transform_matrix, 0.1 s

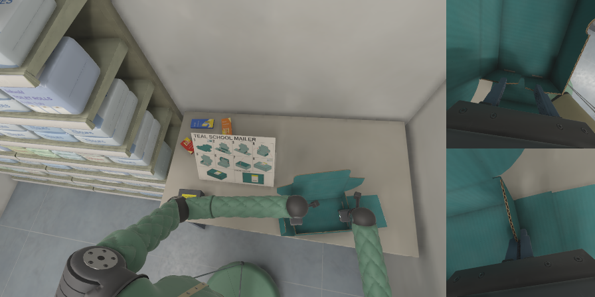R 698 -276 20, 26 18 -95, 56 -83 0, 3. L 561 -75 86, 4 3 -100, -85 -52 -5, 58. Base. Camera 324 -118 1325, 27 36 -89, 50 -84 -19
right matrix: 0.785 0.561 0.261 0.698 0.533 -0.828 0.175 -0.276 0.315 0.002 -0.949 0.020; gripper: 0.003
left matrix: 0.524 -0.850 0.042 0.561 -0.851 -0.524 0.025 -0.075 0.001 -0.049 -0.999 0.086; gripper: 0.058
base: 0.000 0.000 0.000

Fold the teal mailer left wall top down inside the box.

right matrix: 0.785 0.561 0.261 0.699 0.533 -0.828 0.176 -0.276 0.315 0.001 -0.949 0.016; gripper: 0.000
left matrix: 0.536 -0.843 0.041 0.560 -0.844 -0.535 0.027 -0.075 0.000 -0.049 -0.999 0.095
